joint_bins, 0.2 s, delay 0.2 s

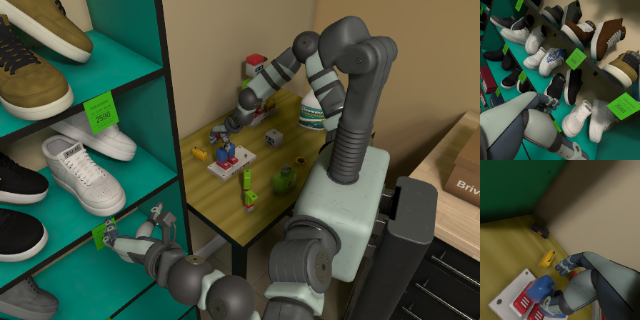R joints 138 36 21 118 40 19 -5, 508 -297 111, 0 0 -100, 94 -33 0, 49, tips 12 9 105, 20 70 106, 5 70 105, -8 34 55. L joints 147 104 100 139 72 -13 41, 375 304 436, 55 -82 -12, -77 -56 30, 81, tips 13 10 103, 18 -89 104, 3 -89 105, -11 -90 102. Torso joints 818. Base. Camera 8 647 986, 31 -68 -66, -91 -42 1

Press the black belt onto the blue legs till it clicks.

111 116 134 87 112 102 103 159 128 128 128 128 128 128 128 128 128 128 128 128 128 128 128 128 128 128 128 255 128 128 128 128 128 128 128 128 128 128 128 128 128 128 128 128
